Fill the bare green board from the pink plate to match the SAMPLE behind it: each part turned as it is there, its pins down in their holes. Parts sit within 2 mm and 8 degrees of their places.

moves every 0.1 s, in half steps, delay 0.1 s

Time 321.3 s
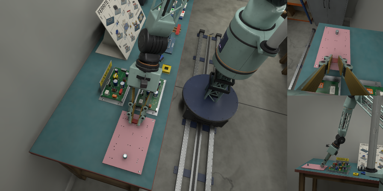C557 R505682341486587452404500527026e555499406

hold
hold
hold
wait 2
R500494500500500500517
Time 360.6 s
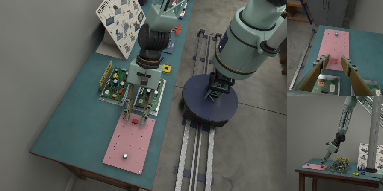C557 R505677341486587452404500528053e557496407

R500508500500500500484
R500516500
R500520500
R500516500
R500512500
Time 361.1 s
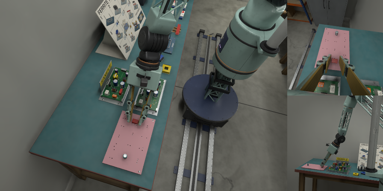C557 R505680341486587452404500528037e556498406

R500510500
hold
hold
hold
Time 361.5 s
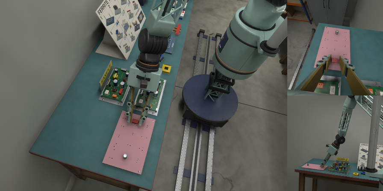C557 R505682341486587452404500528037e555499406

R500500500500500500463
hold
hold
hold
hold
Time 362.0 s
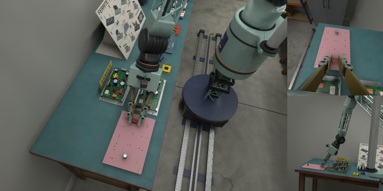C557 R505682341486586452404500528026e555499406

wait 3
R500496500
R500490500
R500488500
R500488500
